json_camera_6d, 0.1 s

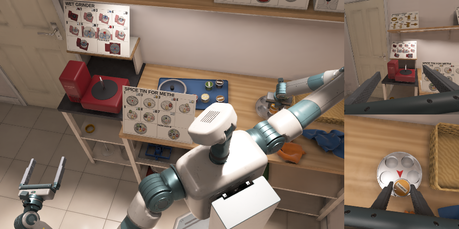R 595 -42 1769, 14 30 94, 96 18 -20, 51. L -523 198 1285, 4 -76 64, 98 -8 -16, 128. Base. Camera 1526, -6 -59 -81
{"right": {"position": [0.595, -0.042, 1.769], "rotation": [0.233, -0.937, 0.260, 0.962, 0.183, -0.204], "gripper": 0.051}, "left": {"position": [-0.523, 0.198, 1.285], "rotation": [-0.173, -0.639, -0.749, 0.984, -0.081, -0.158], "gripper": 0.128}, "base": [0.000, 0.000, 0.000]}

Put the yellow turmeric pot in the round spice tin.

{"right": {"position": [0.593, -0.025, 1.789], "rotation": [0.232, -0.939, 0.254, 0.962, 0.183, -0.202], "gripper": 0.040}, "left": {"position": [-0.523, 0.198, 1.285], "rotation": [-0.173, -0.639, -0.750, 0.984, -0.081, -0.158], "gripper": 0.128}, "base": [0.000, 0.000, 0.000]}
